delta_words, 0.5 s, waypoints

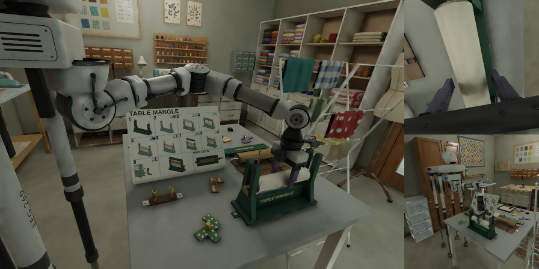R 300 385 555, 0 100 0, 38 0 -93, 68. Base. Camera 500, 2 39 92, 100 -6 0

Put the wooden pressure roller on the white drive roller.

R left 1 up 56 away 41 B500500500
